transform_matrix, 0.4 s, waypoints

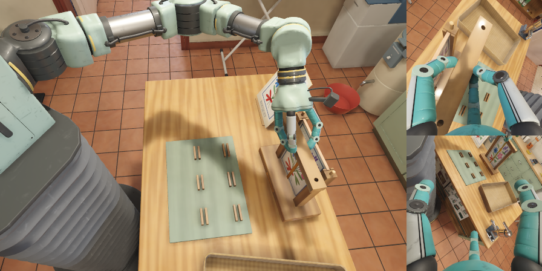R 330 -236 373, 24 80 -55, 96 -27 3, 142, tips 0 -82 147, 71 41 147, -71 41 147. L 617 363 288, 43 -52 -74, 0 -82 58, 19, tips 0 5 146, 35 -20 146, -5 -4 147. Base. Camera 565 -2 802, -25 48 -84, 88 48 1
right matrix: 0.129 0.962 0.240 0.330 0.535 -0.271 0.800 -0.236 0.835 0.025 -0.550 0.373; gripper: 0.142; thumb: 0.000 -0.082 0.147; index: 0.071 0.041 0.147; middle: -0.071 0.041 0.147
left matrix: 0.904 0.004 0.427 0.617 0.250 -0.817 -0.520 0.363 0.347 0.577 -0.739 0.288; gripper: 0.019; thumb: 0.000 0.005 0.146; index: 0.035 -0.020 0.146; middle: -0.005 -0.004 0.147
base: 0.000 0.000 0.000

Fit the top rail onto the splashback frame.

right matrix: 0.128 0.962 0.240 0.329 0.534 -0.271 0.801 -0.236 0.836 0.026 -0.549 0.373
left matrix: 0.902 0.008 0.432 0.644 0.253 -0.819 -0.515 0.379 0.350 0.574 -0.740 0.303; gripper: 0.015; thumb: 0.000 -0.010 0.138; index: 0.017 -0.009 0.141; middle: 0.015 0.009 0.133
base: 0.000 0.001 -0.001
